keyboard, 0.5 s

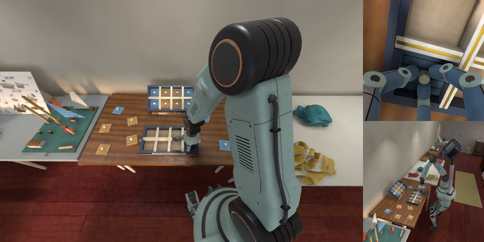R 50 682 306, -1 100 -1, 26 1 97, 14, tips 0 -16 146, 15 8 146, -10 7 145. Base. Camera 713, 0 82 58, 100 0 0

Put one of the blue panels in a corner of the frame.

> d2 r16 w1 z16 thumb 0 -3 0 index 2 1 0 middle -10 5 2
